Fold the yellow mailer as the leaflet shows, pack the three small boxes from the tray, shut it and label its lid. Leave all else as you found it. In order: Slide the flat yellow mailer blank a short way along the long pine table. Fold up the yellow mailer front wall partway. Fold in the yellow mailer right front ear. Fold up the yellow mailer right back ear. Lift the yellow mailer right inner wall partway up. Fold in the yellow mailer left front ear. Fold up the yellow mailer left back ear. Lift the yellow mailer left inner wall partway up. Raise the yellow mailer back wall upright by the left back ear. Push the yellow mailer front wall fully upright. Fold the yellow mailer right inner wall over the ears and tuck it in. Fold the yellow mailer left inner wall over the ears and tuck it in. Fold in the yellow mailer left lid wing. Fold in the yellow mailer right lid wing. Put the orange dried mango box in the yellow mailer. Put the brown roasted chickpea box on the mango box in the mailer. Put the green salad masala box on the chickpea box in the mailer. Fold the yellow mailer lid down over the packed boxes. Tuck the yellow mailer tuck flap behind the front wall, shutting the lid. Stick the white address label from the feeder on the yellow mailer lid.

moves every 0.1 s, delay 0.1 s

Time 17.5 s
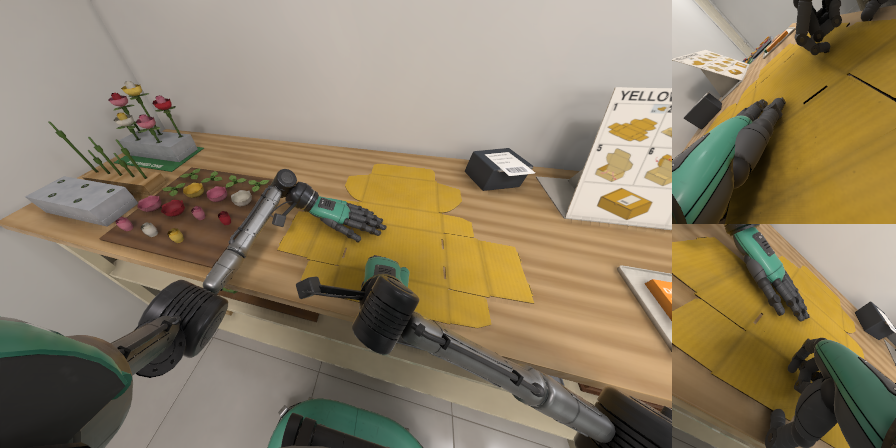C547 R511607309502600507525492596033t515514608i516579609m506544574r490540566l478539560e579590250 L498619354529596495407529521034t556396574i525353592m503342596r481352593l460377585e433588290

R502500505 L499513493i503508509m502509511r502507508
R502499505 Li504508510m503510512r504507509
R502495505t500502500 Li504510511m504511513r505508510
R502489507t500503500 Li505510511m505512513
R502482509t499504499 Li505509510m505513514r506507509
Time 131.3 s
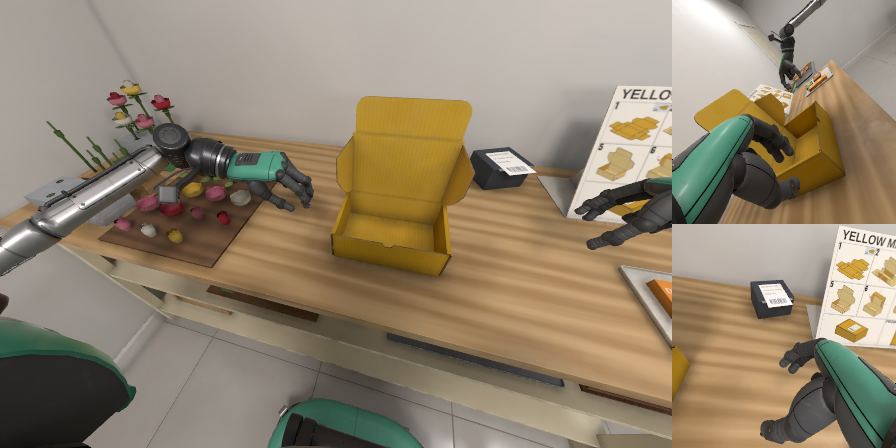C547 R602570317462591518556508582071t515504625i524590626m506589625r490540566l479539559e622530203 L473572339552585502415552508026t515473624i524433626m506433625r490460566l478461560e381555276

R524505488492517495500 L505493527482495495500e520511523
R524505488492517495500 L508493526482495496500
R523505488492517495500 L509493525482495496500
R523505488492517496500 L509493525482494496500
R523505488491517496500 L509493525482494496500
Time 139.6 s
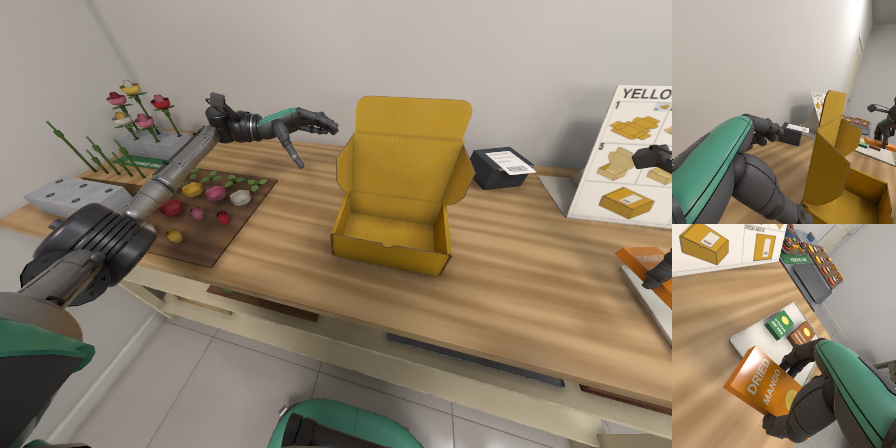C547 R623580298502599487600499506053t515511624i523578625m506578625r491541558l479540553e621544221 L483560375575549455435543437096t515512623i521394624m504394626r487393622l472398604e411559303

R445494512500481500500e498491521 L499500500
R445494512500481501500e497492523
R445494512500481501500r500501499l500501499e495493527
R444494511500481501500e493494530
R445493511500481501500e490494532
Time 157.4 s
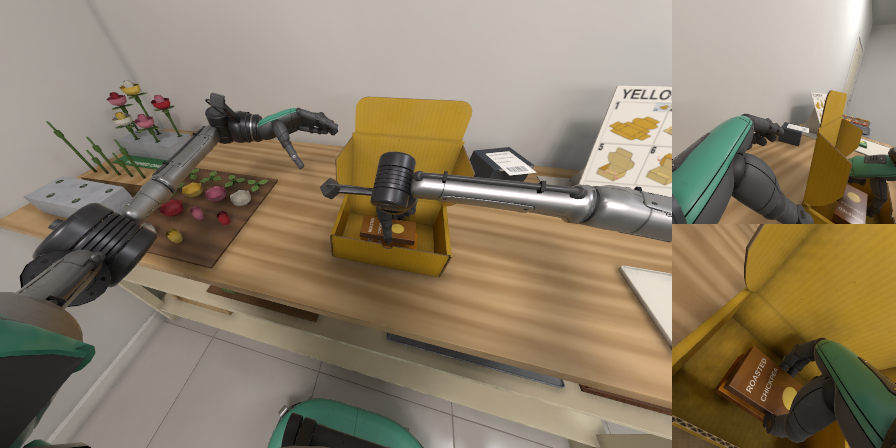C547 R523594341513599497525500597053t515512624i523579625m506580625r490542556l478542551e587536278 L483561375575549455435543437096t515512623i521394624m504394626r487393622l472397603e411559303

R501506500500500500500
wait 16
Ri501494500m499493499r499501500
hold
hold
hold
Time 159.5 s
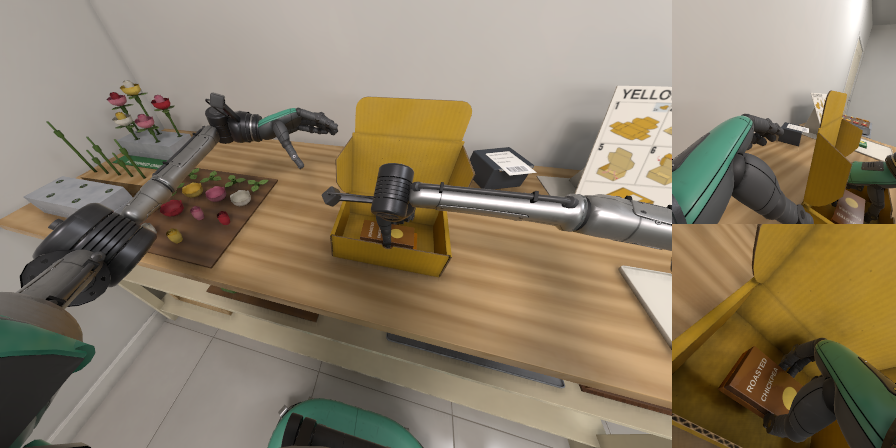C547 R524597341513599497525500597053t515512624i525580626m506580626r490543556l478542551e587538278 L483560375575549455435543437096t515512623i521394624m504394626r487393622l472397603e411559303

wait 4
Rt501507500i500497500m500497500
Rt500499500i500499500m500499500
Ri500501500m500501500
Rt500499500i500502500m500502500
R500500499t500499500i500503500m500503500
Rt500498500i500503500m500503500
Rt500495500i500506500m500506500r500499502l500499502
Rt500496500i499505500r500498506l501497503
Rr500499505l501498505
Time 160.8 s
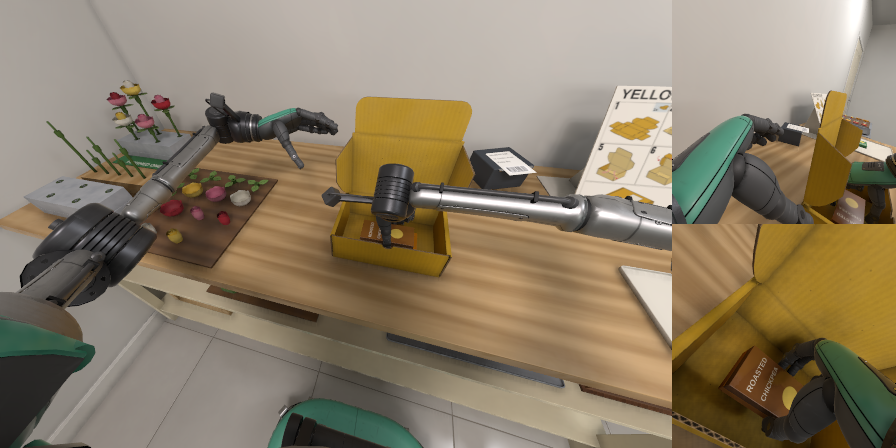C547 R524597341513599497525500597064t515507624i525586626m506586626r490542557l478541552e587538278 L483560375575549455435543437096t515512623i521394624m504394626r487393622l472397603e411559303

Rr500499503l500499503
R500499500r500500502l500500502
R500498500r500500502l500500502
R500485500r500500502l501499502
R500464500r500500502l501500502
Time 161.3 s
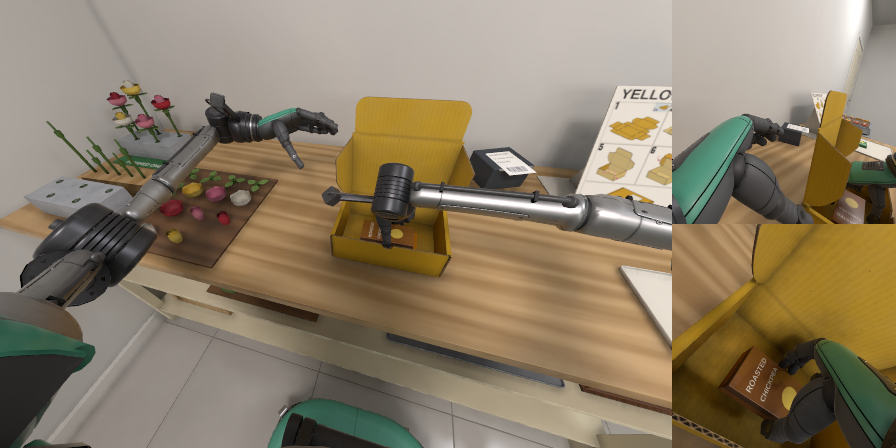C547 R524596341513599497525500597068t515505624i524588626m506588626r490541563l478539557e587538278 L483560375575549455435543437096t515512623i521394624m504394626r487393622l472397603e411559303

R502452490r500500502l501500502
R505456473r500500502e514478491
R513467459l500500501
R522476454r500499501
R533486458499499500500
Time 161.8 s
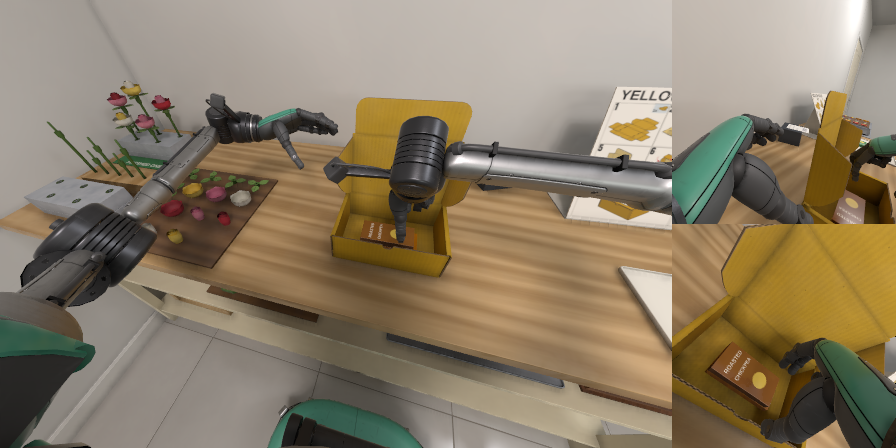C547 R527577329513599498525499597068t515505624i524588626m506588626r490541565l479539559e593530275 L483561375575549455435543437096t515512623i521394624m504394626r487393622l472397603e411559303

R544493466
R552499471t500501500e542500450
R554501474e539500444
R554501477e535501439
R555500481499499500500
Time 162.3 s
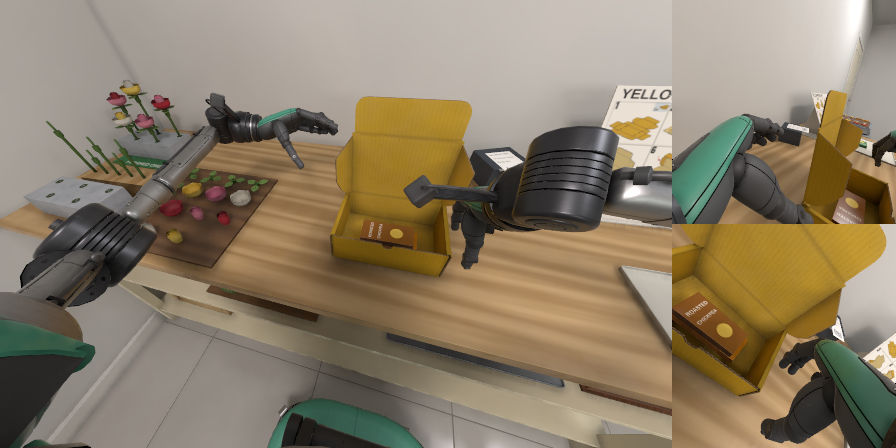C547 R551574313513599497524499597067t515506624i524588626m506588626r490540566l478539559e612529252 L483561375575549455435543437096t515512623i521394624m504394626r487393622l472397603e411559303

R556501486
R557502492
R558503495
R559503496
R559503496501499500500
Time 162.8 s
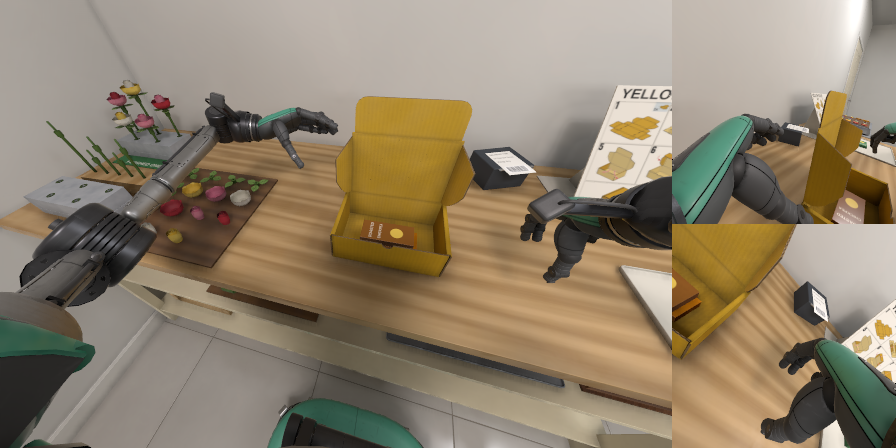C547 R580575308513599497523500597067t515506624i524588626m506588626r490540566l479539559e622531221 L483560375575549455435543437096t515512623i521394624m504394626r487393622l472397603e411559303

R558503496
R558502496
R558502496
R558502496
R558503496
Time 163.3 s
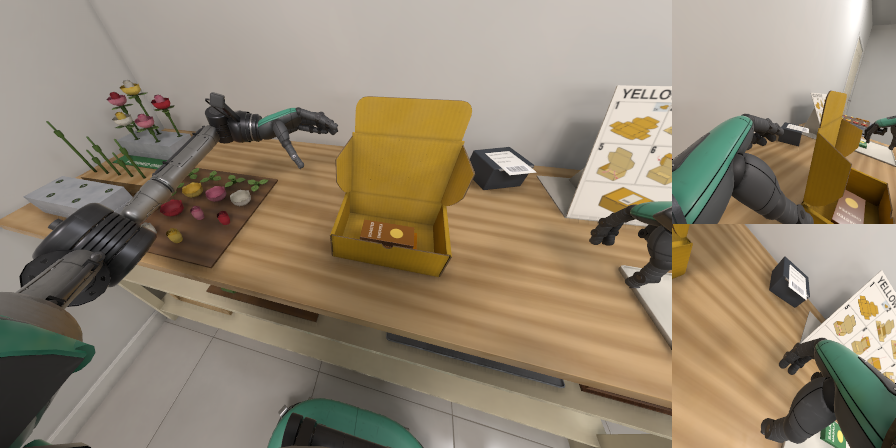C547 R610576306513599497522500597067t515506624i524588626m506588626r490540566l479539559e621531202 L483560375575549455435543437096t515512623i521394624m504394626r487393622l472397603e411559303

R558503496500499499500
R558502496
R558502496
R558503496500500500500
R558503496
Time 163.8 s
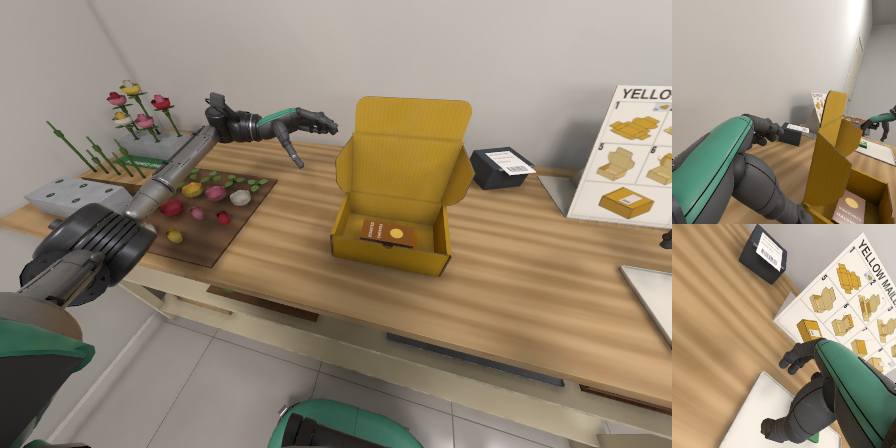C547 R640578304513599497522500598067t515506624i524588626m506588626r490540566l479539559e620531197 L483560375575549455435543437096t515512623i521394624m504394626r487393622l472397603e411559303

R558502496
R558503496501499499500
R558504497
R549515497
R532533498500500500500
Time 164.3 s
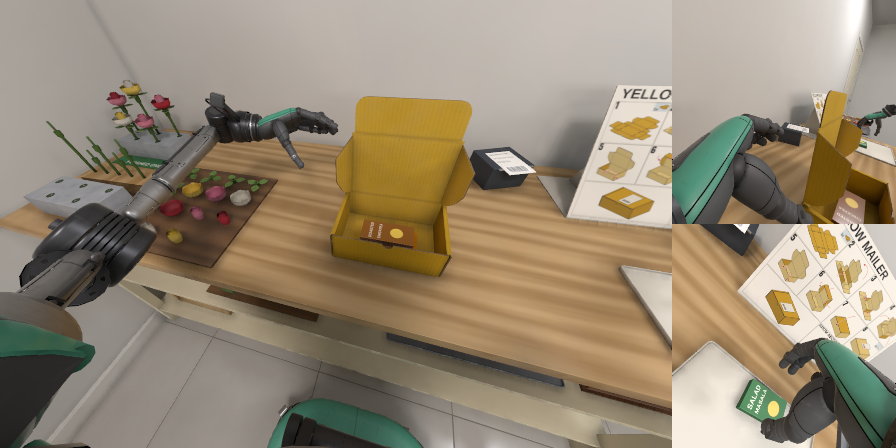C547 R670580302513599498521499598067t515506624i524588626m506588626r490540566l479539559e621532203 L483560375575549455435543437096t515512623i521394624m504394626r487393622l472397603e411559303

R517536498
R506521499
hold
hold
hold
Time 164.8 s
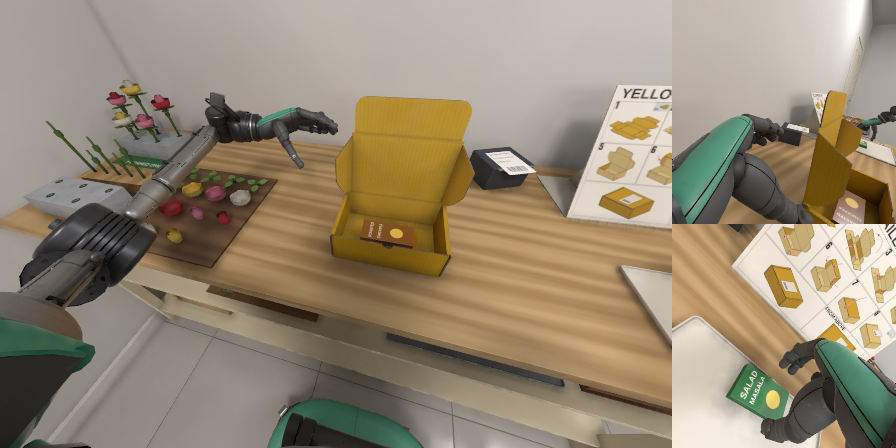C547 R677591301513599497521500598067t515506624i524588626m506588626r490540566l479539559e622533208 L483560375575549455435543437096t515512623i521394624m504394626r487393622l472397603e410559303

hold
hold
hold
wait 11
R499510499t500504500i500497500m500496500
R499519499t500506500i500498500m500497499
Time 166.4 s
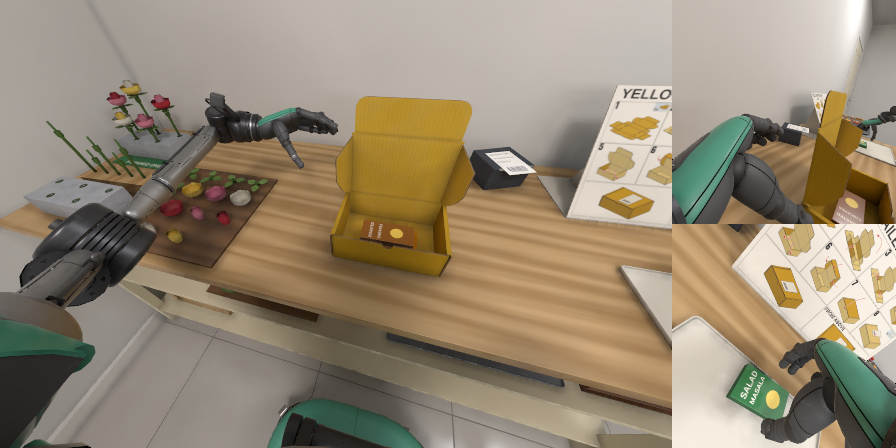C547 R677591301513599498521500598067t515506624i524588626m506588626r490540566l479539559e622533208 L483560375575549455435543437096t515512623i521394624m504394626r487393622l472397603e411559303

R499521499t501520499i499491500m500490498r500501498l500501498
R499517500t500501500i500500499m500499500r500501500l501500500
R499514500i500499500
R500512500r500500501
R500507500l500500501
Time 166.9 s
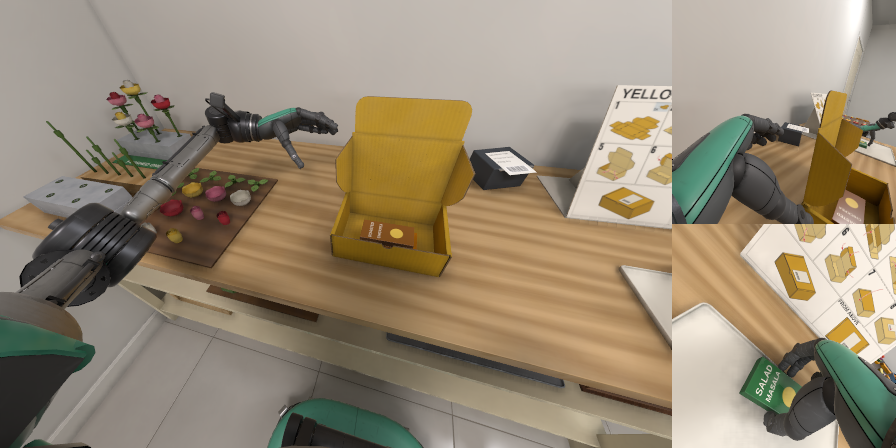C547 R676600301513599498521500598057t515512625i523584625m506583625r490541566l479539559e622535209 L483560375575549455435543437096t515512623i521394624m504394626r487393622l472397603e411559303

R500505499i500501500
Rm501502500
Ri501501500
hold
R500503499t500505500i500495500m500496500
R500500499i500495500
R500498500t500505500
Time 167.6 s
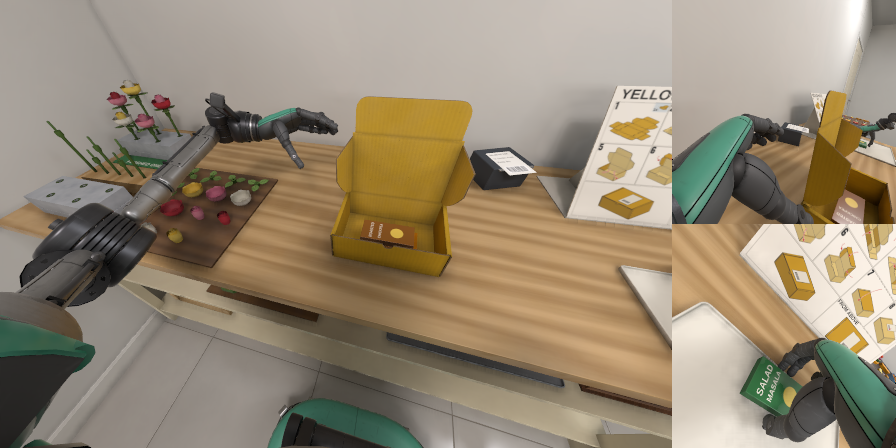C547 R676600301514599499521499598056t515512624i524583625m506582625r490541566l479539560e622535209 L483560375575549455435543437096t515512623i521394624m504394626r487393622l472397603e411559303

Rt500504500i500499500m500495500
Rt500504500i500501500
Rt500501500i500499500m500499500
Rt500506499i500496500m500498499r500500499l500500498
Rt500511499i500493500m500496499r500500497l501500497
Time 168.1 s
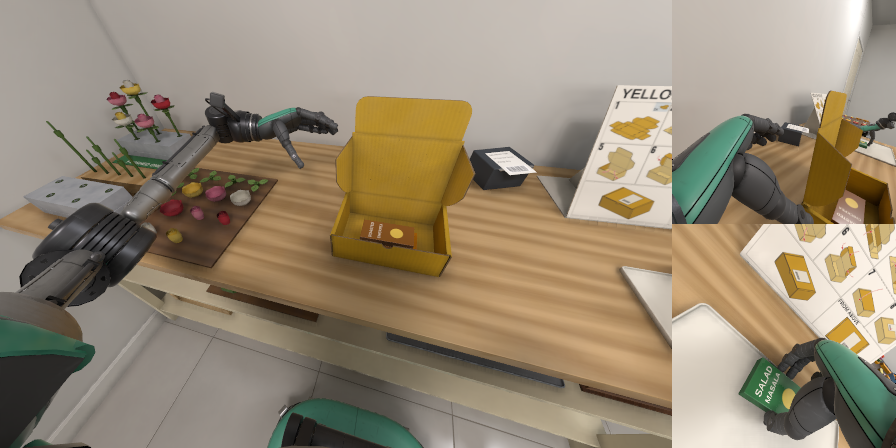C547 R676600301513599498521500598051t515514625i524581625m506579625r490541566l479539560e622535209 L483560375575549455435543437096t515512623i521394624m504394626r487393622l472397603e411559303

Rt500512498m500494498
Rt500513498i499493499m500492498r500500497l501501497
Ri499493499m500492499r500500497
R500499499l501500498
R500483500r500500497l500500498
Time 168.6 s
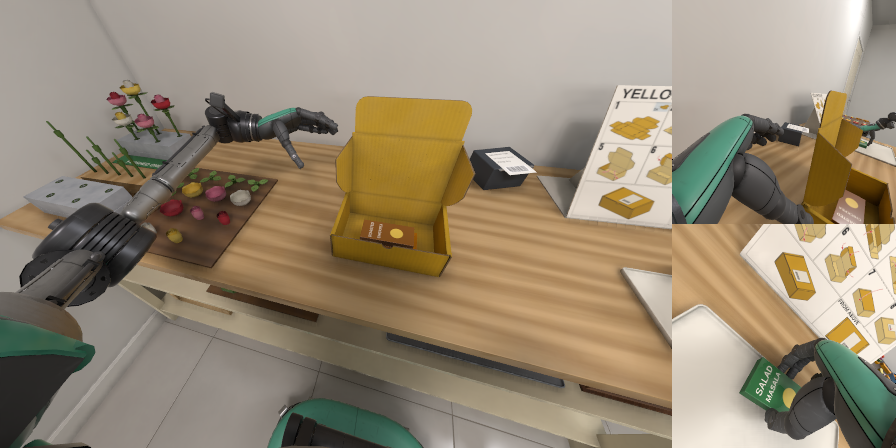C547 R676600301513599498521500598046t515517624i523578625m506578625r490541562l479540556e622535209 L483560375575549455435543437096t515512623i521394624m504394626r487393622l472397603e411558303

R499460501l500500498
R486452502
R468462502r500501497l500501498
R453478504
R445488505500501500500
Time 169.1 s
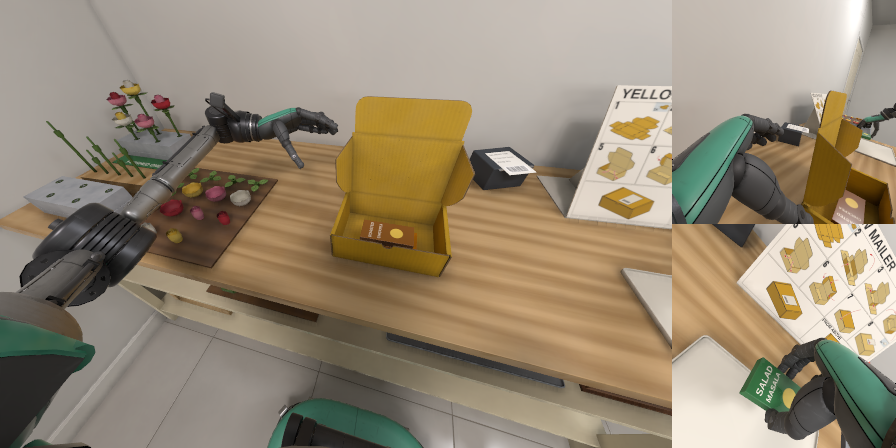C547 R668583302514599498521499598046t515517624i523578625m506578625r490541558l479540553e622532205 L483560375575549455435543437096t515512623i521394624m504394626r487393622l472397603e411559303

R441494504
R441495504r500501499l500501499
R441495504
R441496505
R441495505499501500500
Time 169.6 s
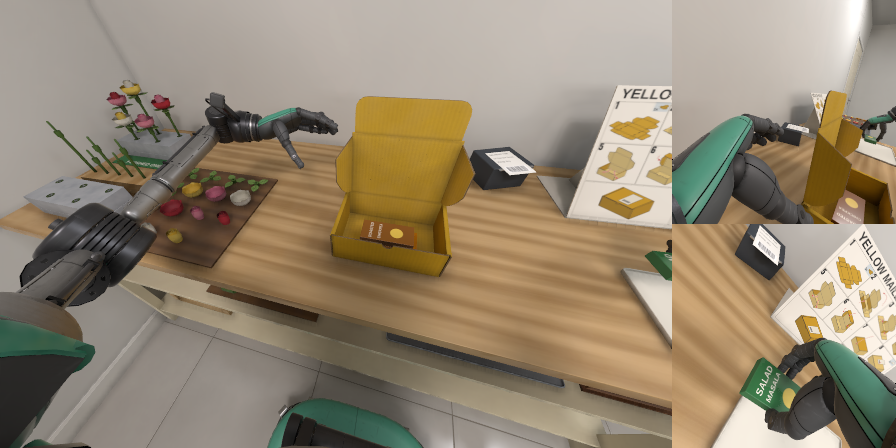C547 R638580304514599498521499598046t515517624i523578625m507578625r490542557l478541551e620530197 L483560375575549455435543437096t515512623i521394624m504394626r487393622l472397603e411559303

R441495505
R441495504
R441495504500500501500
R441495504
R441494505
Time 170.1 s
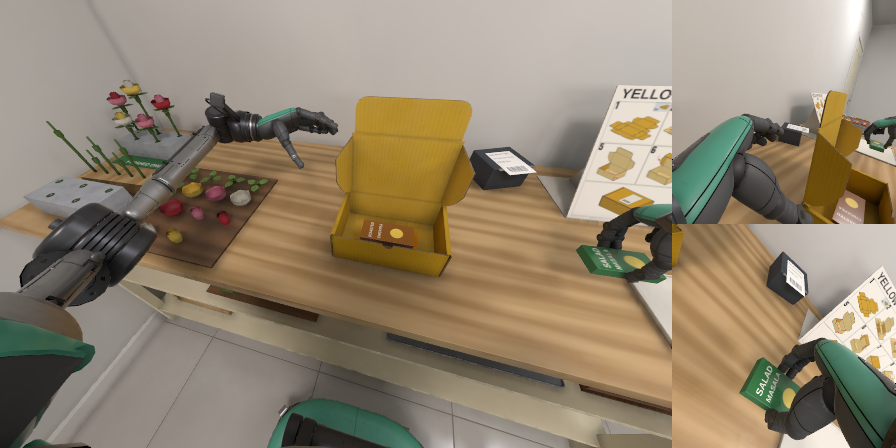C547 R608578307514599498523499597046t515517624i523578625m507578625r490542556l478542551e621531201 L483560375575549455435543437096t515512623i521394624m504394626r487393622l472397603e411558303

R441495505e504505535
R441495505500501500500e502504541
R442494505e499503547
R442495505
R442496507
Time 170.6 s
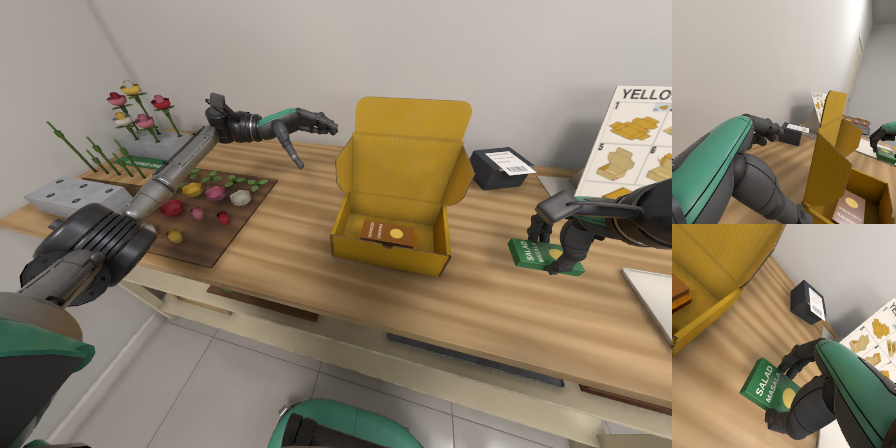C547 R577575309514599498524499597046t515517624i523578625m507578625r490542556l478542551e622533220 L483560375575549455435543437096t515512623i521394624m504394626r487393622l472397603e411559303

R441497510499500500500
R442498514499501500500e477503566
R443499517e472501563
R444500519e466501559
R444501519e461502555
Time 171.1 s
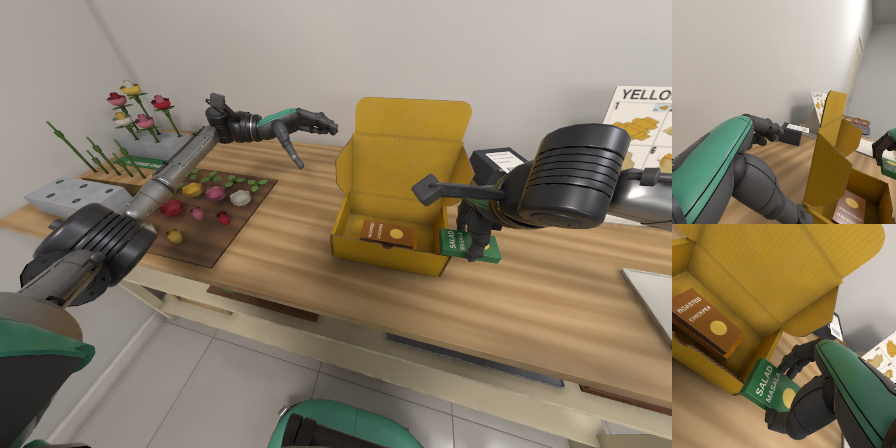C547 R548574316514599497525500597046t515517624i523578625m507578625r490542556l478542551e613535251 L483561375575549455435543437096t515512623i521394624m504394626r487393622l472397603e411558303

R446501523e457501549
R450504528501501500500e456501542
R464508537
R480514546
R494524541
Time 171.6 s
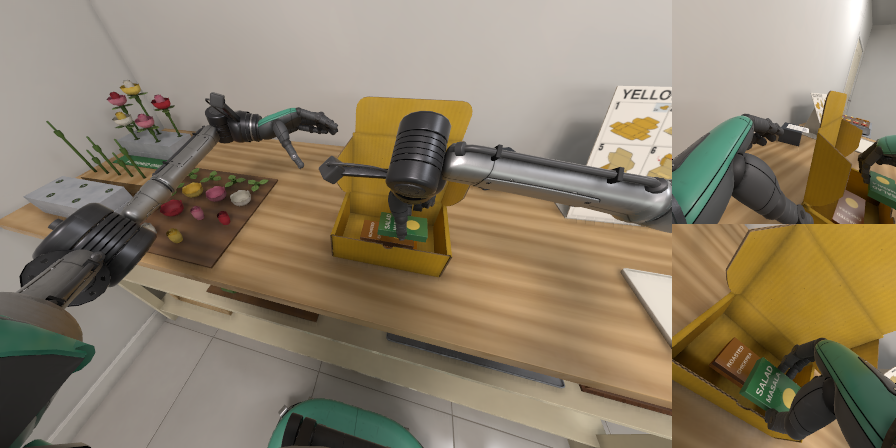C547 R524577331514599496526500597046t515517624i523578625m507578625r490542556l478542551e592536275 L483560375575549455435543437096t515512623i521394624m504394626r487393622l472397603e411558303

R500534526
R502533511
R502526503e501509498
R501514500
R501506499500500501500
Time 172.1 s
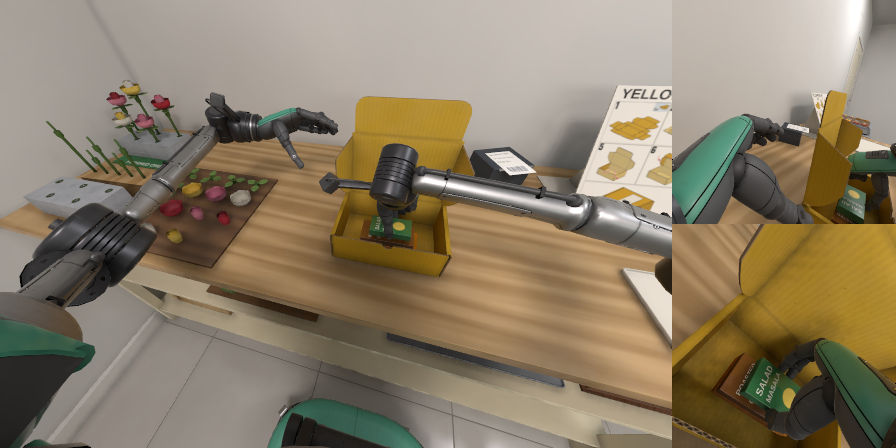C547 R523591341514599497526500597046t515517624i523578625m507578625r490542556l478542551e587542278 L483560375575549455435543437096t515512623i521394624m504394626r487393622l472397603e411559303

hold
hold
hold
Rt502512498m499492498r499501499
hold
hold
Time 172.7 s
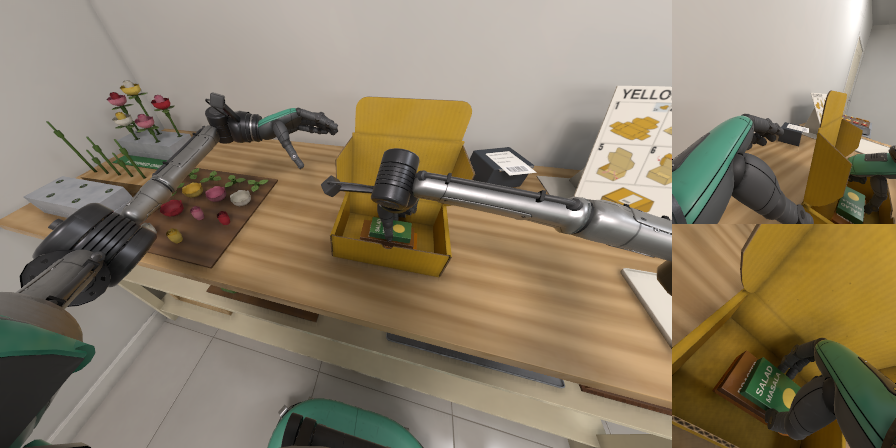C547 R524592340513599497526500597046t515517624i523578625m506578625r490542556l478542551e587542277 L483560375575549455435543437096t515512623i521394624m504394626r487393622l472397603e411559303

hold
hold
Rt499513498m500493498
hold
hold
hold
